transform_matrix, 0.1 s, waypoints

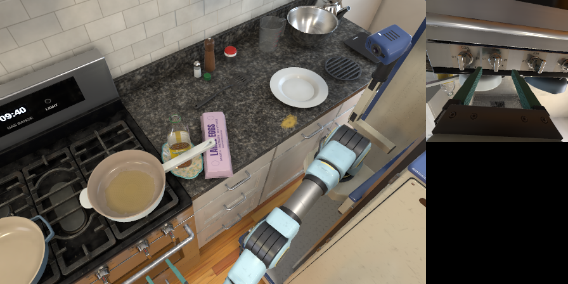R 835 -231 844, 11 -99 1, 99 11 0, 68. Camera 811 48 1895, -34 -47 -82, -81 58 0
matrix: -0.003 0.994 0.107 0.835 -0.013 0.107 -0.994 -0.231 -1.000 -0.004 0.012 0.844; gripper: 0.068

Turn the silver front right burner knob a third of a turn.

matrix: -0.004 0.994 0.107 0.838 -0.012 0.107 -0.994 -0.253 -1.000 -0.006 0.011 0.844; gripper: 0.036
